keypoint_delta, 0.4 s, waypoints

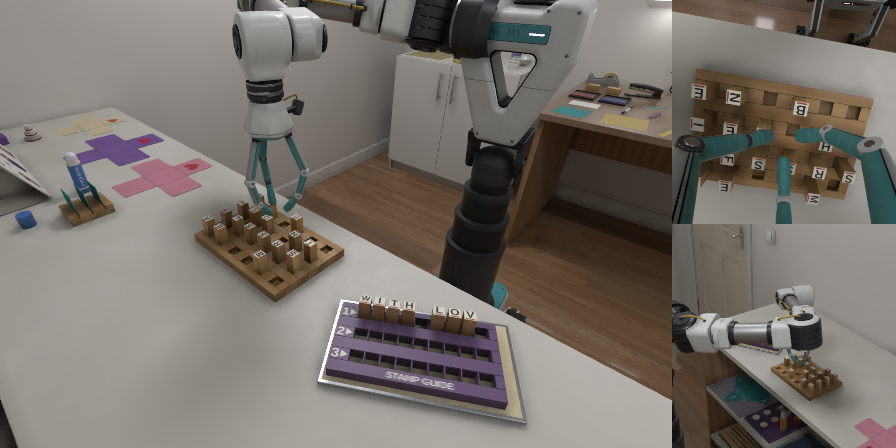R -115 384 636, 0 100 -1, 45 -1 -89, 27, tips 0 -19 199, 17 10 200, -17 10 200. Base. Camera 477, 0 56 83, 100 0 0

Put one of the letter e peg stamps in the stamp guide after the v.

R447517542488500492514501512t500500500i500500500m500500500 B500500500
